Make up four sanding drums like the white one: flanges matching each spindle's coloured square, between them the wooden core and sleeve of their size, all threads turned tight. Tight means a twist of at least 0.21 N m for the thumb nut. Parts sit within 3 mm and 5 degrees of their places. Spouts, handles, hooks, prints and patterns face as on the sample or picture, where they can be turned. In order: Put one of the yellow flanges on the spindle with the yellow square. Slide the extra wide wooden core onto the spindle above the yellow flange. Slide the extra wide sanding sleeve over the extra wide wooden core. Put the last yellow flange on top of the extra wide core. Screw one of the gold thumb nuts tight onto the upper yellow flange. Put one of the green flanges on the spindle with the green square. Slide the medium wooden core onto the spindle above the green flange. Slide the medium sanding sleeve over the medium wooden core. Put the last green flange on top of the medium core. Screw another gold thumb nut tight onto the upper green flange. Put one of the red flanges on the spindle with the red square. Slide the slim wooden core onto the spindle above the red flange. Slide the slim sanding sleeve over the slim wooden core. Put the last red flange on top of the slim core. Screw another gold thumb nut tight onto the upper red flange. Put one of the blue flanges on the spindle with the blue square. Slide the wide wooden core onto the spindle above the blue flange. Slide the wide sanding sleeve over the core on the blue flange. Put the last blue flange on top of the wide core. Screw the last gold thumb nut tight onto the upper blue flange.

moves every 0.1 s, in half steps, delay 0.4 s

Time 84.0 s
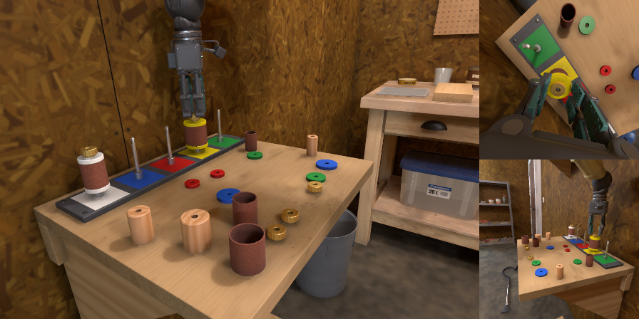C522 R469540434500600500507500400039e569430391

R549504490500462500500e543478524
R553512490500462498500e544480526
R553518490500462498500
R551522490500462500514
R551526492500462500500
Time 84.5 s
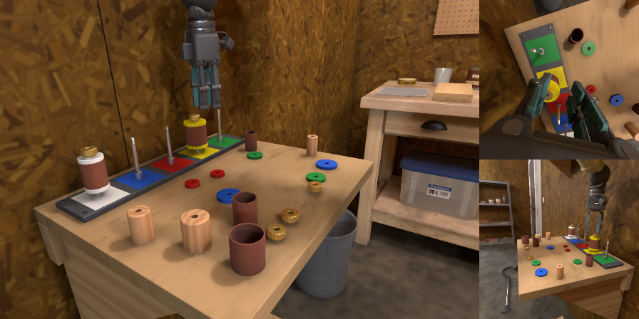C522 R478537432499600500542500409039e579424395

R549528490500462498500
R547530491500462498500e537502532
R543530492500462500500e537506532
R540528494500462500500e532508530
R533524493500462500500e526508528
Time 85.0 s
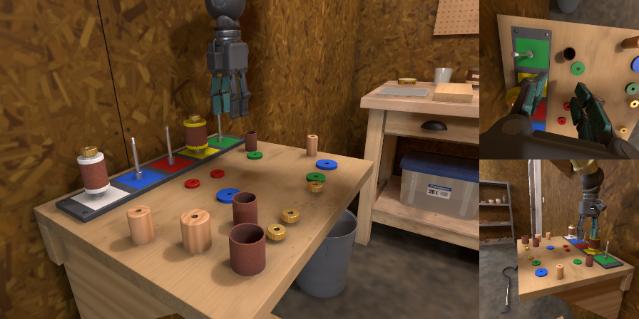C522 R492542430500600500571500429053e590420402

R525520493500464500500e521510526
R517516495500462500500e517514525
R514512497500462498500e515514524
R508506498502472498500e511512516
R504504499502486500500e506506509
